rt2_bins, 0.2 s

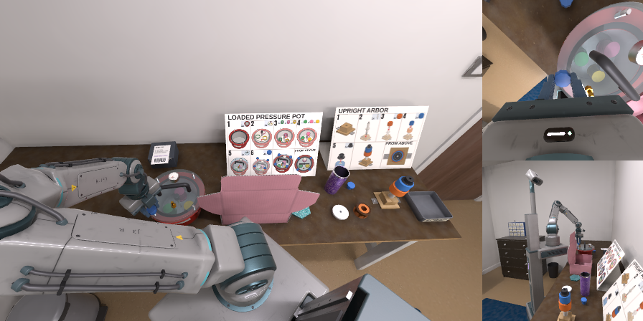R 441 61 155, 1 0 -100, 16 -99 0, 31. Base. Head -47 50. Camera -8 95 822, 43 -47 -77, -73 -68 1

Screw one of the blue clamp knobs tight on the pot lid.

0 128 128 128 128 128 126 255 128 128 128 128 128
